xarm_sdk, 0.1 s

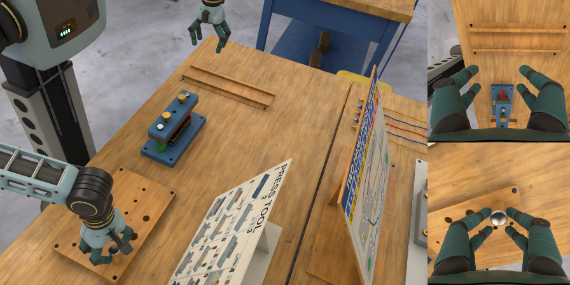R 485 -401 58, 0 0 -100, -29 -96 0, 22, tips 18 -19 132, 19 20 132, -19 19 132, -19 -19 132. L 398 262 191, 0 0 -100, 100 1 0, 66, tips 19 41 131, 19 -41 131, -19 -41 131, -19 41 131. Camera 791 -629 803, -24 62 -74, 90 43 7
right.set_servo_cartesian([484.8, -400.8, 58.2, -179.8, -0.1, -16.7])
right.set_gripper_position(169)
right.move_thumb(18.4, -19.0, 131.5)
right.move_index(18.6, 19.5, 131.6)
right.move_middle(-18.6, 19.2, 131.6)
right.move_ring(-18.6, -18.9, 131.6)
left.set_servo_cartesian([397.6, 261.8, 191.3, 179.9, -0.1, 90.4])
left.set_gripper_position(503)
left.move_thumb(19.0, 41.3, 130.6)
left.move_index(18.6, -41.0, 131.1)
left.move_middle(-18.6, -41.1, 131.1)
left.move_ring(-18.6, 41.2, 131.0)

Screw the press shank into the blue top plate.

right.set_servo_cartesian([485.1, -400.4, 57.5, -179.8, -0.1, -16.7])
right.set_gripper_position(37)
right.move_thumb(18.4, -7.0, 126.5)
right.move_index(18.6, 0.5, 123.6)
right.move_middle(-18.6, 1.2, 123.6)
right.move_ring(-18.6, -0.9, 123.6)
left.set_servo_cartesian([397.6, 261.8, 191.3, 179.9, 0.0, 90.4])
left.set_gripper_position(508)
left.move_thumb(19.0, 41.9, 130.6)
left.move_middle(-18.6, -41.0, 131.2)
left.move_ring(-18.6, 41.0, 131.0)
